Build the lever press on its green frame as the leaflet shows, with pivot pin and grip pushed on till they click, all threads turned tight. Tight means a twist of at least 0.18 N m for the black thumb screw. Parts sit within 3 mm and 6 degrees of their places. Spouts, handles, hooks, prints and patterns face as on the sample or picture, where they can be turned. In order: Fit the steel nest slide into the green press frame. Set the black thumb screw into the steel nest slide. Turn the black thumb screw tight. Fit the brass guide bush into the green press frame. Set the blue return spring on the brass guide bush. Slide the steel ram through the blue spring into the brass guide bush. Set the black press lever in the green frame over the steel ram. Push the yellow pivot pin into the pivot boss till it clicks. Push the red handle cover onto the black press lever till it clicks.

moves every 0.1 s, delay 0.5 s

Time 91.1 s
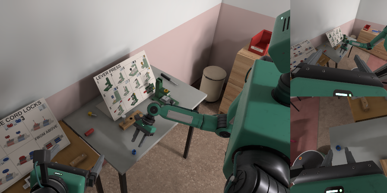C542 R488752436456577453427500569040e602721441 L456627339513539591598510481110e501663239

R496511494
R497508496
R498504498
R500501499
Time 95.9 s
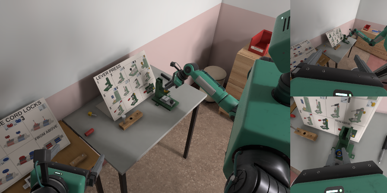C542 R533736534437576515523500597021e626716457 L456627339513539591598510481110e501663239

hold
hold
R501502500500500500510
hold
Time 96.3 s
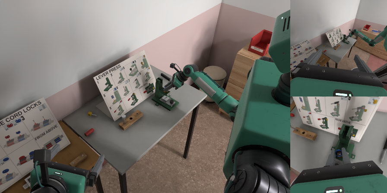C542 R532738533437576515523500597021e626717456 L456627339513539591598510481110e501663239

R501501500
hold
R502498500
R504496499
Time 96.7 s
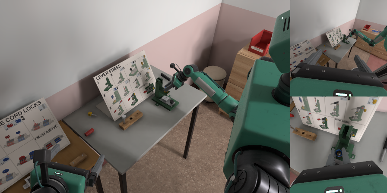C542 R532738533437576515523500597027e626717456 L456627339513539591598510481110e501663239

R506493499
R510487497
R512481495500499500500
R505478489500497500500
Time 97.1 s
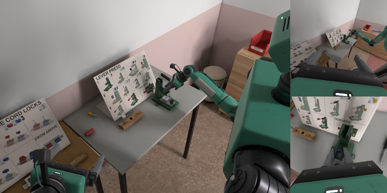C542 R533738534437576515523500597031e626717456 L456627339513539591598510481110e501663239

R493477483500495500513
R476478475500493500500e489499506
R463480468500491500500e480499508
R455485464500489500500e474500506
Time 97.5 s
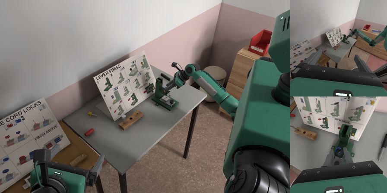C542 R536734532437576515523500597031e629717456 L456627339514539591598510481110e501663239

R453491463499489500500e470500504
R452495462499489500500e467500502
R452498461500488500500e466500500
R452500461500488501500e465499499
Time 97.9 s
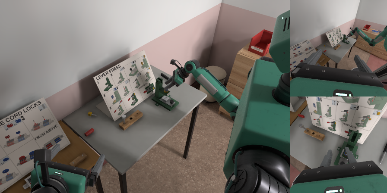C542 R527725522436576509513499599044e625716458 L456627339513539591598510481110e501663239

R452502462500489501500e465498498
R454508463500489500500
R457515465500489500500
R460521468500490500500
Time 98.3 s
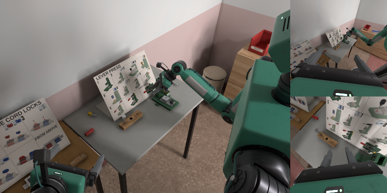C542 R506723507436577498497500600044e612716459 L456627339514539591598510481110e501663239

R465522472500492501500
R477517480500494501500
R487510488
R495504496500499500500
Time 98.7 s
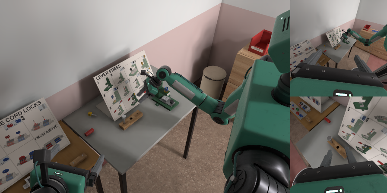C542 R486726491437577488481500598044e598716457 L456627339513539591598510481110e501663239

hold
hold
R502499500
R502499501
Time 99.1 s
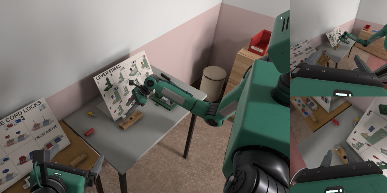C542 R474734482438577482472500596044e590715454 L456627339514539591598510481110e501663239

R506499504
R510499508
R513499509
R512499509
R508499506499499500500
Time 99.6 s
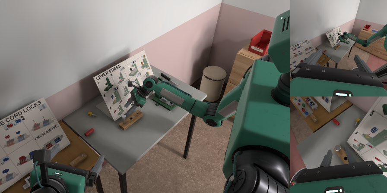C542 R474734482439577482472500596044e590715454 L456627339513539591598510481110e501663239

hold
hold
hold
R498499496
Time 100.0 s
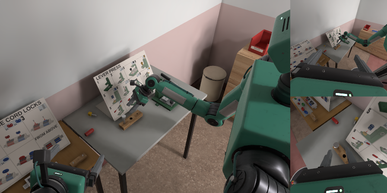C542 R478734485439577482472500596044e593715455 L456627339513539591598510481110e501663239

R494499491
R492500489501499501500
R493500490
R496500494500499500500
